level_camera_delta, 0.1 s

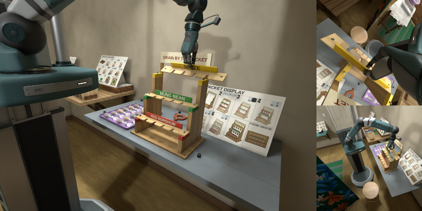R 152 48 712, 28 86 42, -58 50 -64, 0, tips 16 37 123, 16 54 124, 6 45 63. Base. Camera 446, 1 33 95, 100 -4 0

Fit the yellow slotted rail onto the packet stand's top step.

R476486553497499502500t501505498i502493498m500500500 B500500500
